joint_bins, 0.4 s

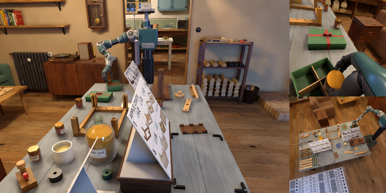R joints 33 71 -51 108 35 -50 91, 552 -315 87, 22 33 -92, 83 -57 0, 42, tips 15 18 124, 23 74 125, 6 74 126, -10 43 56, -22 41 51. Torso joints 687. Base. Camera 2219 171 656, -91 -9 -40, -9 100 -1

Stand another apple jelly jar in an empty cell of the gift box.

125 126 127 125 123 131 130 73 128 128 128 128 128 128 128 128 128 128 128 128 128 128 128 128 128 128 128
